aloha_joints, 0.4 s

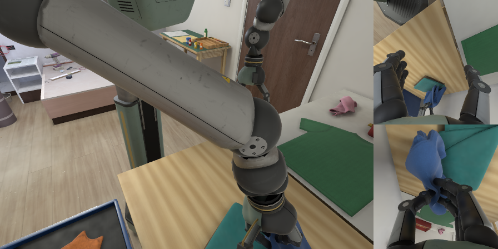R joints 77 53 -107 79 -42 1 -58, 622 -341 150, 28 21 -94, -96 12 -26, 5, tips 0 -9 143, 23 4 144, 0 14 147, -23 7 145. L joints 86 25 -110 117 -63 -19 28, 415 42 207, 10 -15 -98, 87 50 1, 122, tips 0 71 145, 23 -69 147, 0 -69 146, -23 -69 147. Torso joints 923. Base. Camera 580 -618 594, -44 67 -59, 84 55 0
[1.504, 0.443, -1.924, 2.044, -1.093, -0.325, 0.481, 0.96, 0.000, 0.071, 0.145, 0.023, -0.069, 0.147, 0.000, -0.069, 0.146, -0.023, -0.069, 0.147, 1.344, 0.919, -1.861, 1.378, -0.727, 0.013, -1.017, 0.04, 0.000, -0.009, 0.143, 0.023, 0.004, 0.144, 0.000, 0.014, 0.147, -0.023, 0.007, 0.145, 0.923, 0.000, 0.000, 0.000]

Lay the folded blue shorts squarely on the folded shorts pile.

[1.504, 0.443, -1.924, 2.044, -1.093, -0.324, 0.481, 0.96, 0.000, 0.070, 0.145, 0.023, -0.069, 0.146, 0.000, -0.069, 0.146, -0.023, -0.069, 0.146, 1.291, 0.956, -1.897, 1.576, -0.649, -0.295, -0.982, 0.00, 0.000, 0.004, 0.137, 0.023, 0.002, 0.143, 0.000, 0.002, 0.143, -0.023, 0.002, 0.143, 0.923, 0.000, 0.000, 0.000]
